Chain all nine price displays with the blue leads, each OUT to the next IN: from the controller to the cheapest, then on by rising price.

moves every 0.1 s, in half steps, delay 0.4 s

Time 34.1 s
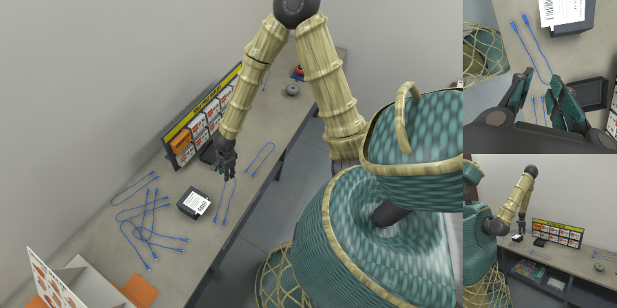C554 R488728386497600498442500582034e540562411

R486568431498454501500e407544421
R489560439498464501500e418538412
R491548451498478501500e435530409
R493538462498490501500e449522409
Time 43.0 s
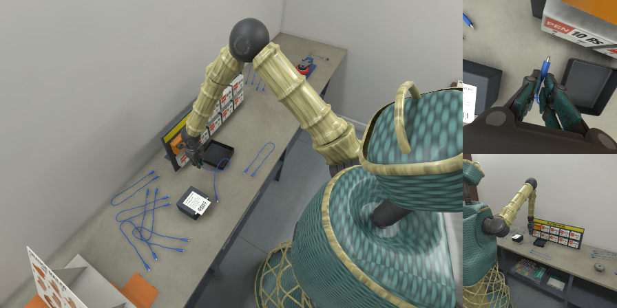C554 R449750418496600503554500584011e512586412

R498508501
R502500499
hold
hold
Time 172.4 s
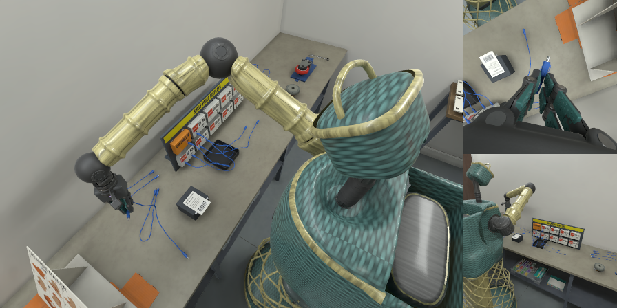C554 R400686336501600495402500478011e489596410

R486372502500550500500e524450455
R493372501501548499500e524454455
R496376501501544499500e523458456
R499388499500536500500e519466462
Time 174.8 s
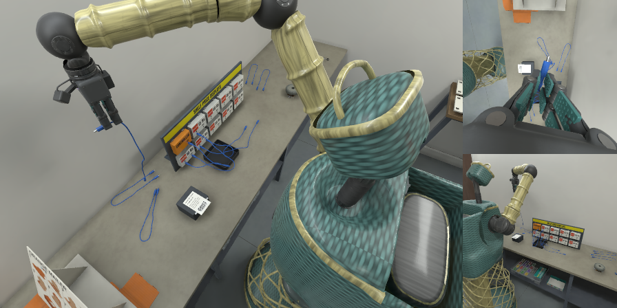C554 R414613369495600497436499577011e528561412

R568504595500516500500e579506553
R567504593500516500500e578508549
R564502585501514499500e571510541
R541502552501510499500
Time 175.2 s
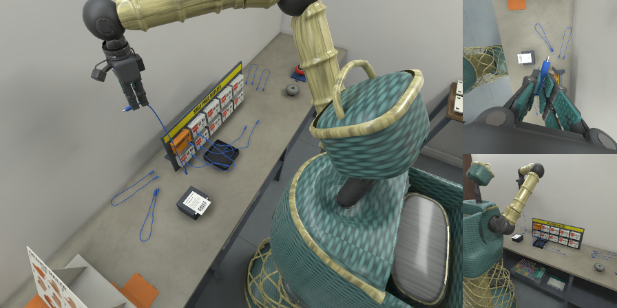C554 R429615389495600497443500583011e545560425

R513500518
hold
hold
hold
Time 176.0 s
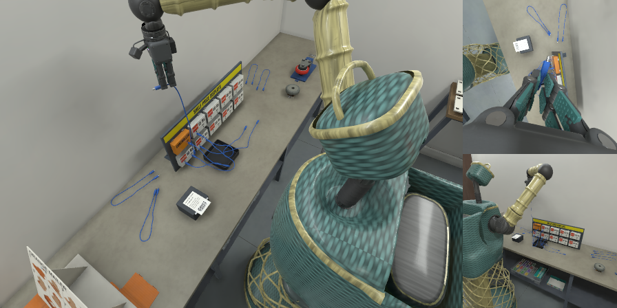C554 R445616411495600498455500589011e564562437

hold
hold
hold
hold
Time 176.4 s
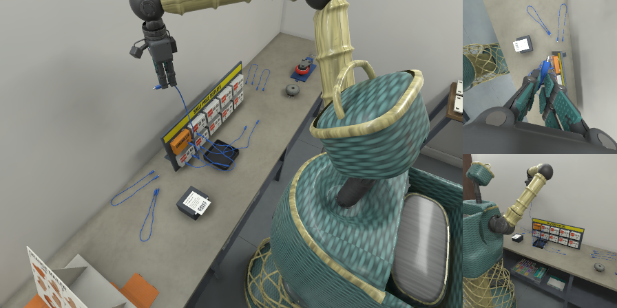C554 R445616412495600498455500589011e565562437

R529502539500506500500
R559504579500514500500
R576504598500518500500e578522543
R575504599500518500500e574524541
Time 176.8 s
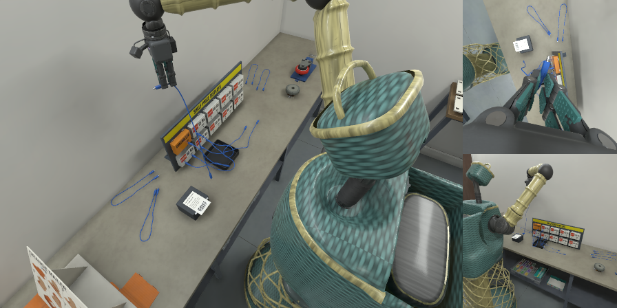C554 R445616412495600498455500589011e565562437

R567506593501518499500e573524537
R565504589501518499500e570524531
R570502591501518499500e569528527
R572504594501518499500e568530525
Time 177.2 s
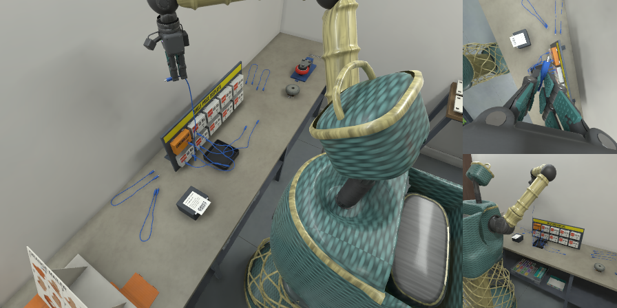C554 R455617425495600498463500593011e576565443

R572504597501520499500e565532525
R569504594501520499500
R568504592501518499500
R568508589501518499500e555534520
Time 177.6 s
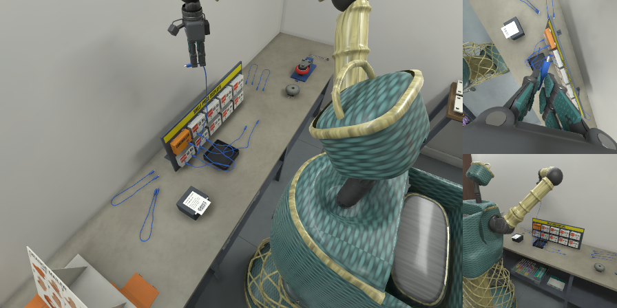C554 R470618445494600499475500597011e592571451

R567518591501520499500e552540523
R564532590501520499500e551548527
R555556577501518499500e546572542
R544578562501518499500e540584548
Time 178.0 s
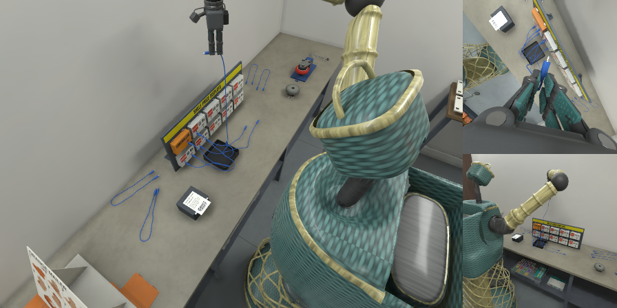C554 R485620466494600499489500599011e606578456

R529598541501518499500e530590549
R513608521500518500500e520578538
R501614504500518500500e512578538
R493612493500518500500e505570533
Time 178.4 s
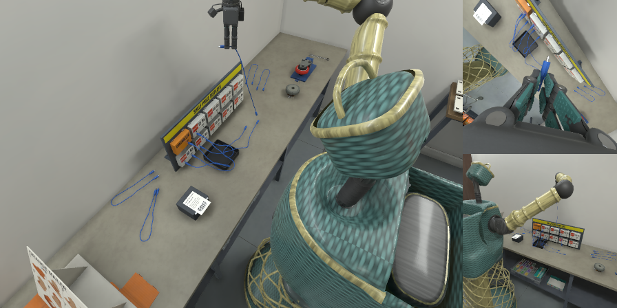C554 R498627484494600500503500600011e617590463

R489614488500516500500e501552523
R488614487500516500500e498536515
R490612485501516501500e496532514
R487612482501516501500e491528514
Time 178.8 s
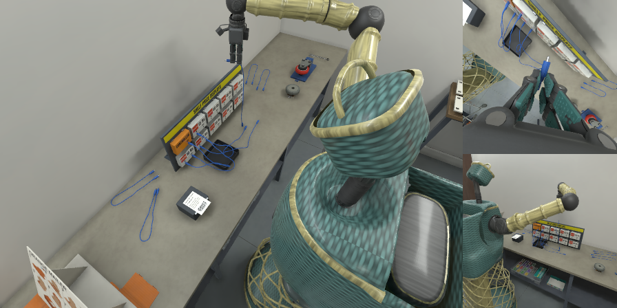C554 R502650490495600501516500599011e622608472

R487614479500516500500e485524513
R489614478500514500500e484520512
R489612478501514501500e481518512
R489610475501514501500e474512510
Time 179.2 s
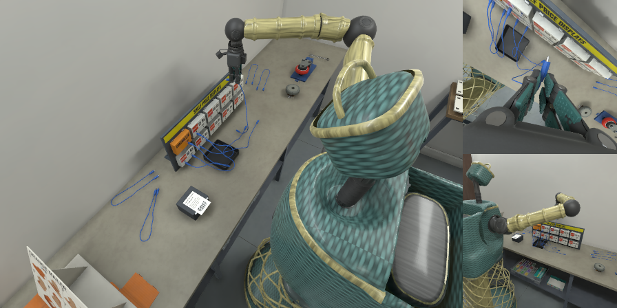C554 R500675488495600501529500596011e622617476

R488610471500512503500e464500508
R488610471499512501500e460502509
R488610471500512500500e451508511
R485612474501510501500e444512512
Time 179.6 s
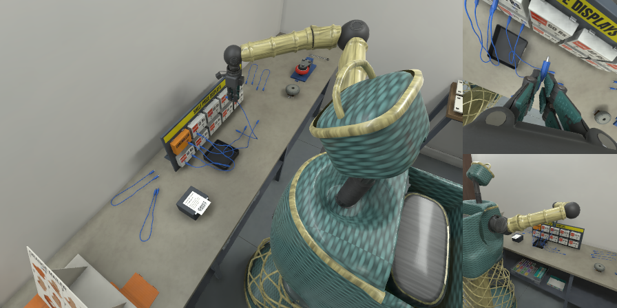C554 R498700483496600502539500592011e618621479

R480608478501510501500e440516513
R477604483500508503500
R475594490500506503500
R472580498501506501500
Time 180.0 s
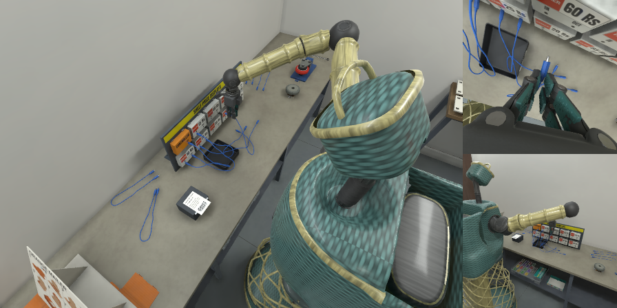C554 R495724477496600502548500588011e608622481

R470566505e439520506
R470554511
R475540514
R478528514
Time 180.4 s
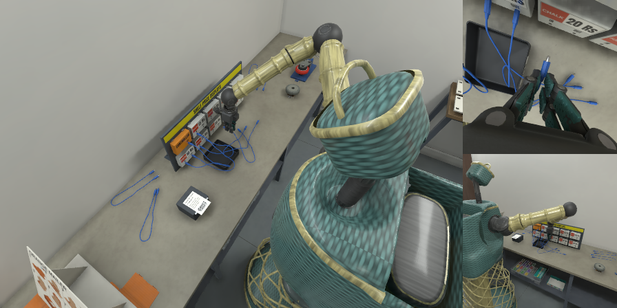C554 R491747474496600503553500585011e594625483

R484518509
R491508505
R497502503
hold
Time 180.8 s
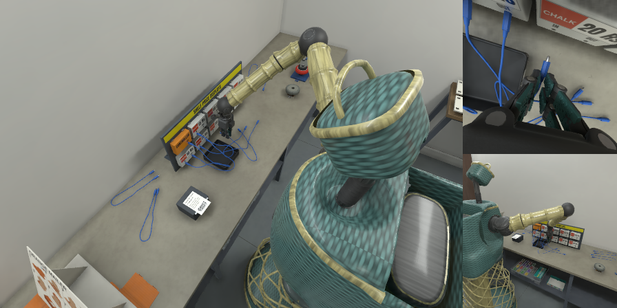C554 R485759476496600503555500584011e581629484

hold
hold
hold
hold
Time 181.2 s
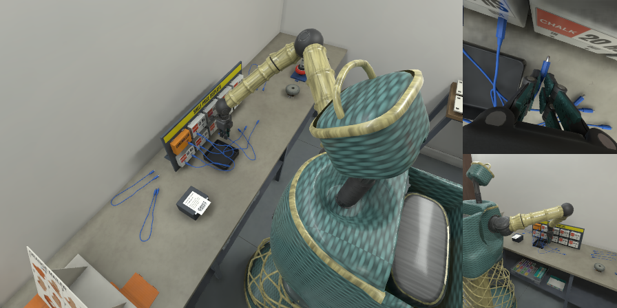C554 R483762478496600503555500584011e578630484

R500500497
hold
hold
R499498499
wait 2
R487500501
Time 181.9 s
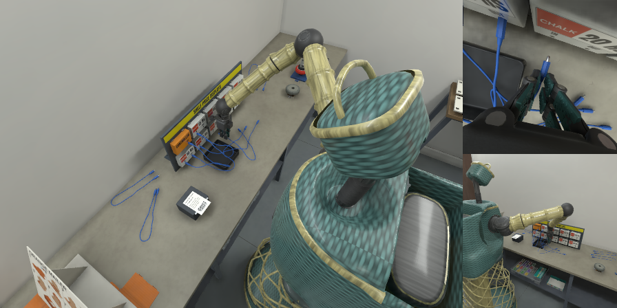C554 R483762477496600503555500584011e578630484

R476500506
R473502508
R480504507e484508500
R487502506e494512502
R491500505e496506501
R493498504e494500500
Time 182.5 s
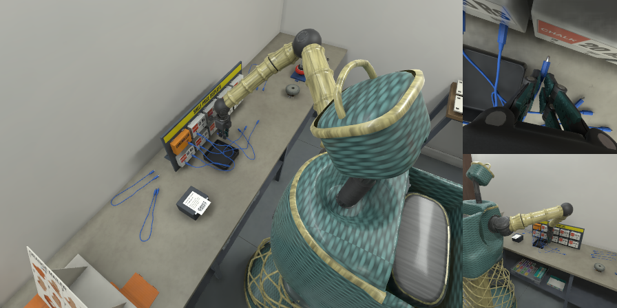C554 R480762478496600503555500584011e575630484

R493498504
R493498504
R488500505
R485500508
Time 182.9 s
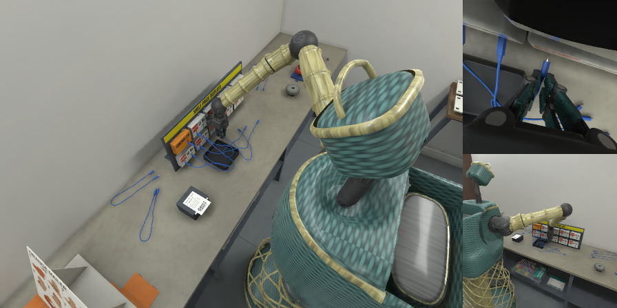C554 R477763480496600503555500584011e573631484

R481498509
R481498509
R485498508
R487498506
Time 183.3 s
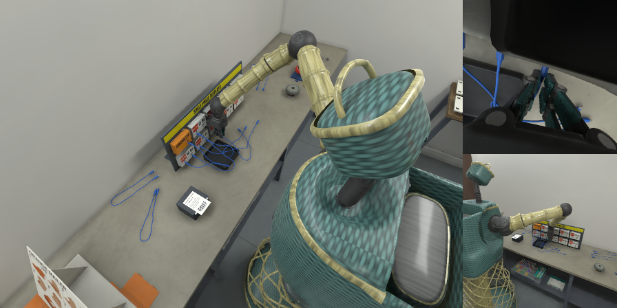C554 R475763481496600503555500584011e571631484

R487498506499500499500
hold
hold
hold
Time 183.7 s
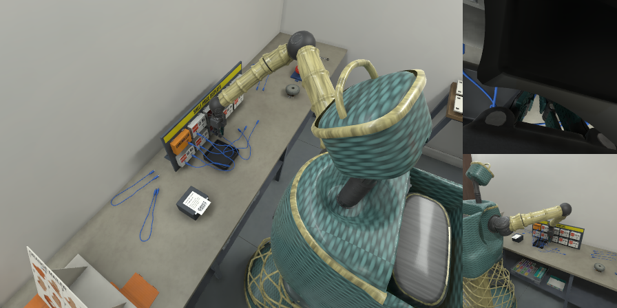C554 R474763482495600503555500584011e570631484

R491496502
R497496500498500494515
hold
hold
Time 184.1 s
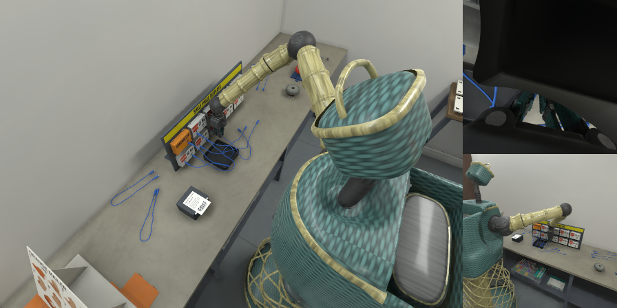C554 R474763482494600504555501583011e571631484

R497498500
hold
hold
R500490497500500497508
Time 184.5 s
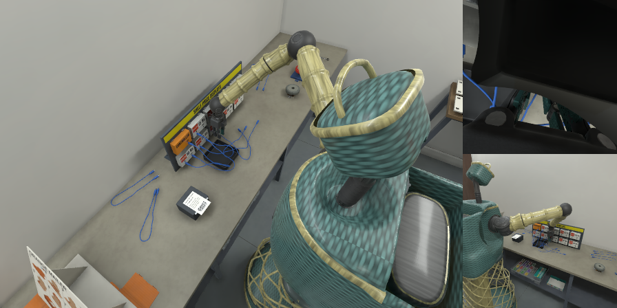C554 R474763482494600503555501583026e571631484

R506480495
R521466487e530488500
R534452481e548482500
R548438479499502499500e568474499
R562432483499508499500e585474497
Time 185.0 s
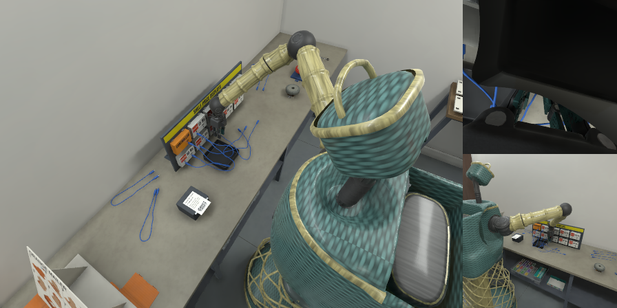C554 R474762482494600503555500583029e571631484

R581450501499522499500e602490498
R591476521501534499500e606510499
R585510542501540499500e592528501
R572536554499540499500
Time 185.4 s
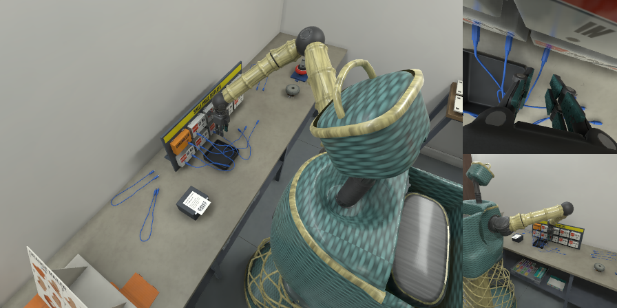C554 R480752479495600503555500583034e581627484

R556546552499534499500
R543542545501526499500
R535534536501516499500
R528528529500508500500e523520501
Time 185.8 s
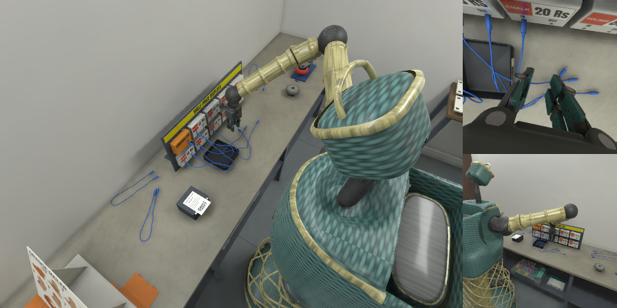C554 R498747482495600504572500570034e603628483

R519520518e517516501
R512512511e508508501
R504504504e503502500
R497500500e496502501
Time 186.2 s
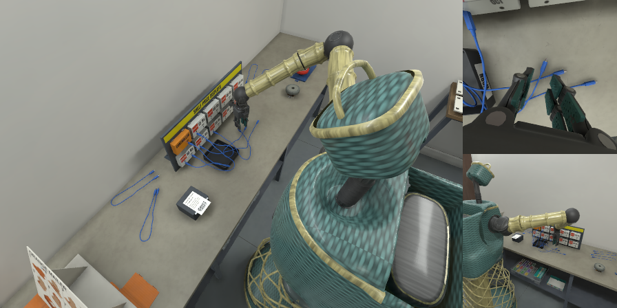C554 R508756492497600504584500554034e610634484

Re496500501
hold
hold
hold
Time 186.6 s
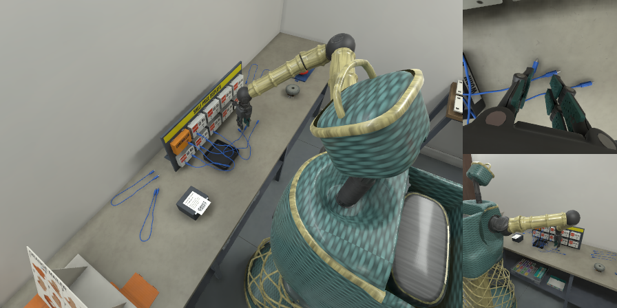C554 R511759496497600504585501553034e613636484

hold
hold
R494502502500500500480
R487506509
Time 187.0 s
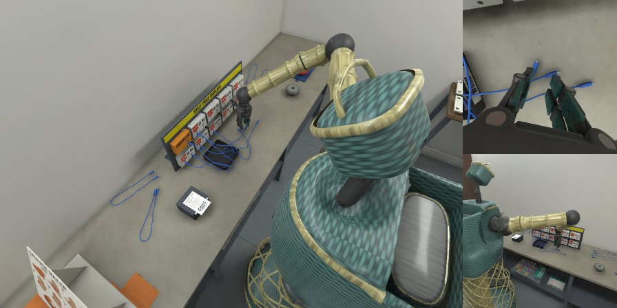C554 R511759496497600504585501553034e612636484

R475514520499502499500
R466524530496504496500
R460530536495504497500e430506508
R461532534495504497500e440516508
R474534525
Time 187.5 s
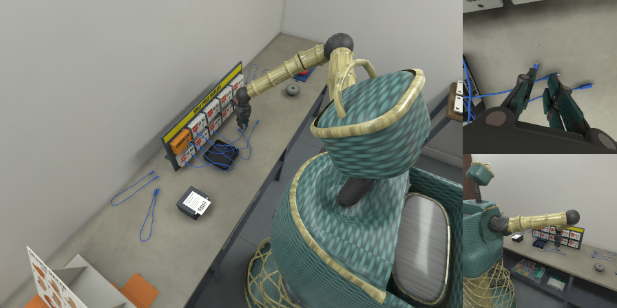C554 R509760497497600504585501553015e610635484

R485534513
R491526502
R499516499
R500508500
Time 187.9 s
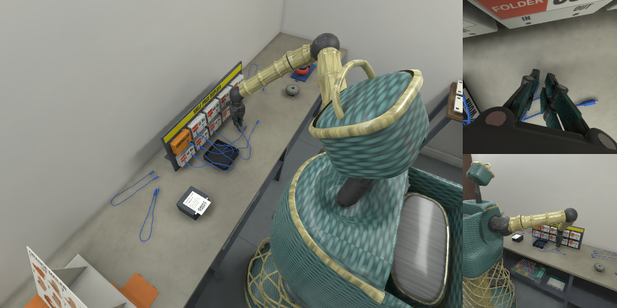C554 R501766504500600500586500550014e596637486

R501506499
hold
hold
R500500497500500500487
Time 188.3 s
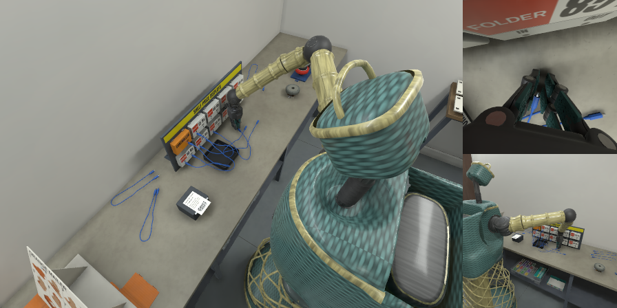C554 R499772506500600500587500550014e590639487

hold
hold
R500500500
hold
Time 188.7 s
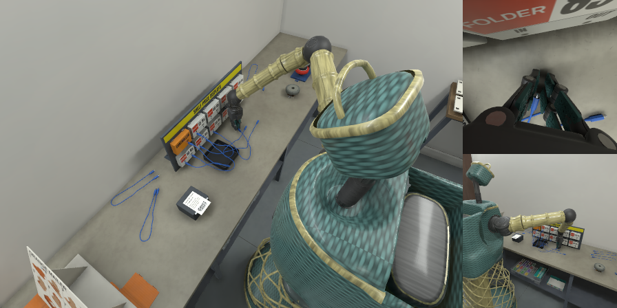C554 R499773506500600500587500550014e590639487

hold
R500490500
R501478499
R509458492500498500500
R518444484e549482494
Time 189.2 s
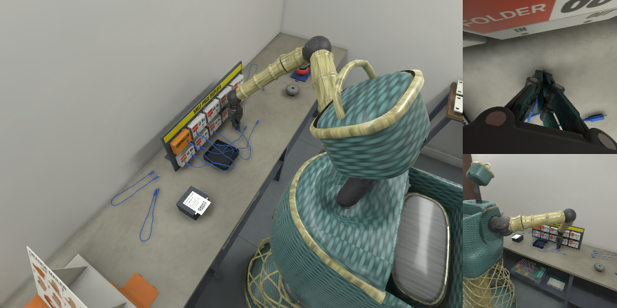C554 R499773506500600500587500550004e590639487

R534442472500496500500e568488493
R543446464500492500500e580492491
R542454460499490499500e570500492
R528468462499490499500
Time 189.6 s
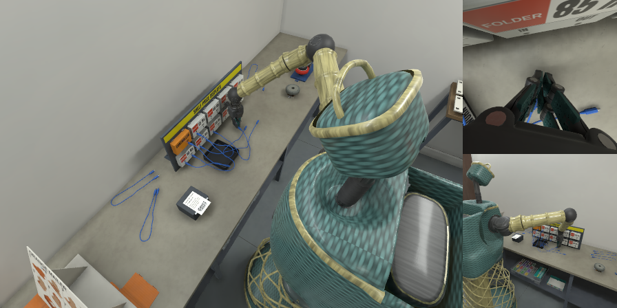C554 R501767505500600500586500551004e593637486

R488498484500490497500
R451526508499490499500
R438546520499492499500
R448554519500494500500
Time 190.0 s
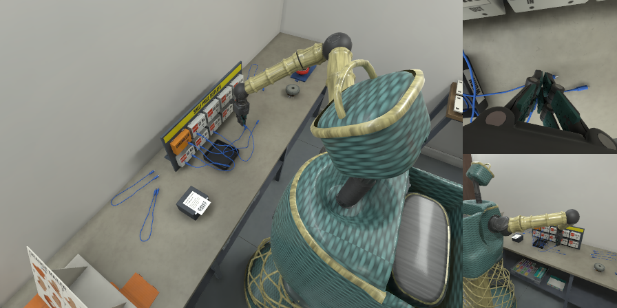C554 R509756498499600500583501556004e609635484

R467548511e444520506
R483542505
R490532501
R496520498
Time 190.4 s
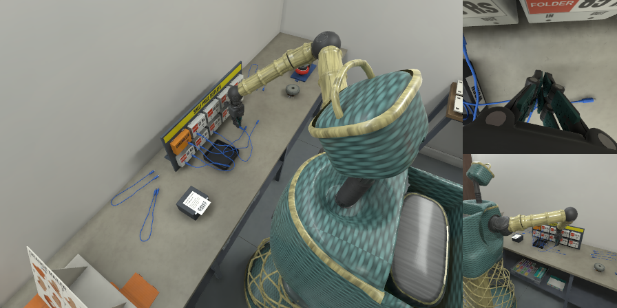C554 R500763499501600499579500561004e598634485

R499508499
R501502499500500500520
hold
hold
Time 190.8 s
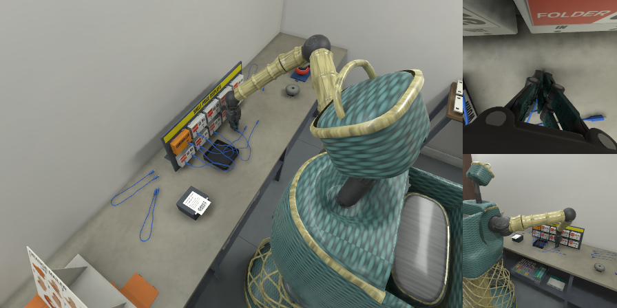C554 R496771501500600500579500561004e589637486

hold
hold
hold
R501490499500500500508
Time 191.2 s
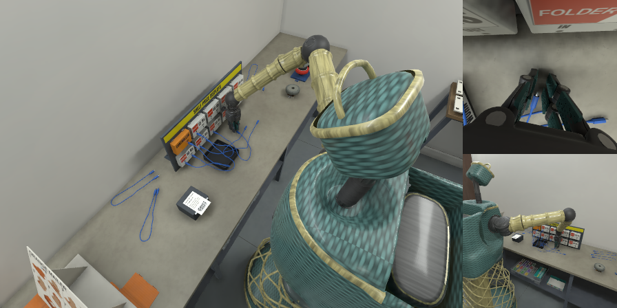C554 R496772501500600500579500562026e588638486

R503480497
R508468488501500501500
R514462477503500503500
R526470463504500502500e550490496
R535482455504500502500
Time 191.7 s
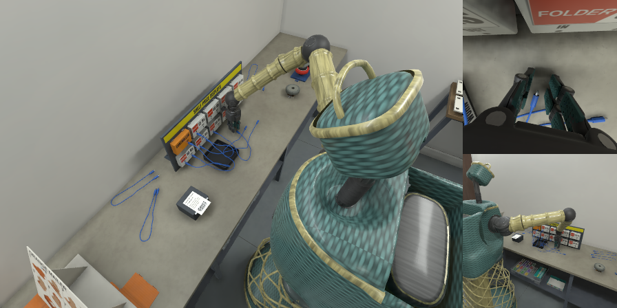C554 R497770501500600500579500561034e588638486

R532492458504500502500
R526492466503500503500
R518494476501500501500
R512496484
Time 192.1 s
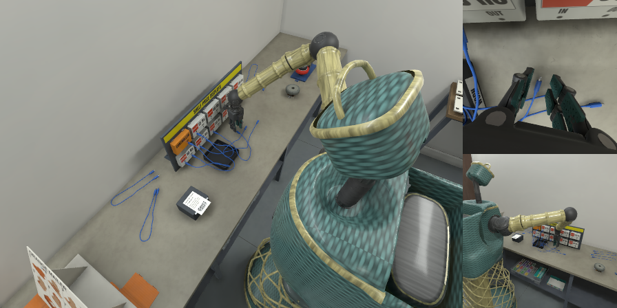C554 R501764495498600502579500561034e596635486

hold
R501500499
hold
hold
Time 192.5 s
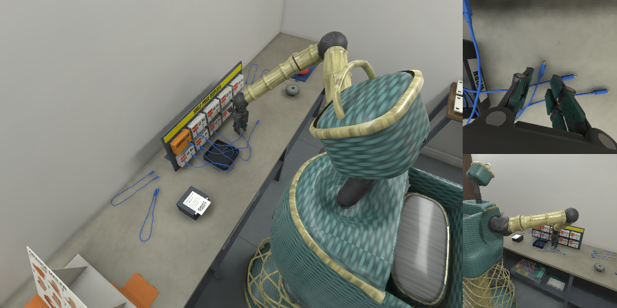C554 R506763488496600504579500562034e604634485

R497498497
hold
R499500499
hold
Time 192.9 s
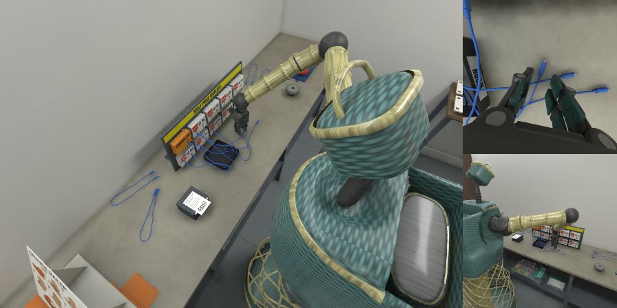C554 R507763488497600504579500561034e605634485

R500500500500500500496
R497502500499500499500
R494506500495500494500
R494514502488500489500
R496520501482502486500
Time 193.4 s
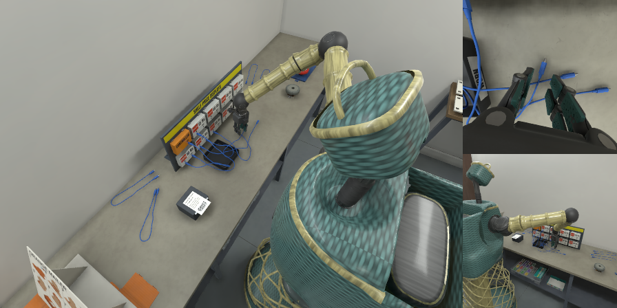C554 R506763488497600504579500561034e604634485

R497526500485502489500e466516506
R497526500492500494500e476518506
R499520499496500498500
R499512499
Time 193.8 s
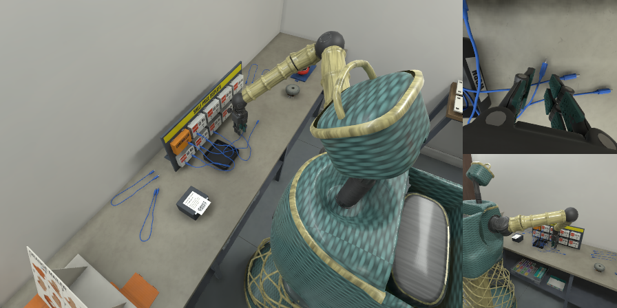C554 R506765488501600499579500561030e600634485

R500508497
R500504500
R500502500
hold
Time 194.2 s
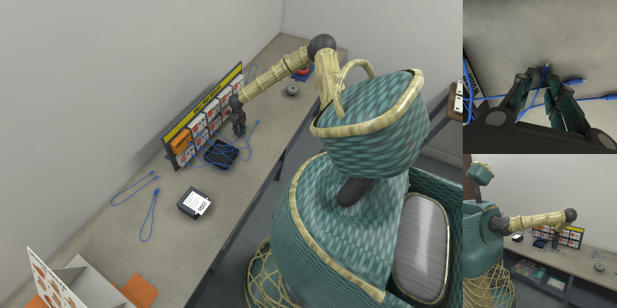C554 R505770489506599491579500561030e594637486

R500500497500500500470
hold
hold
hold
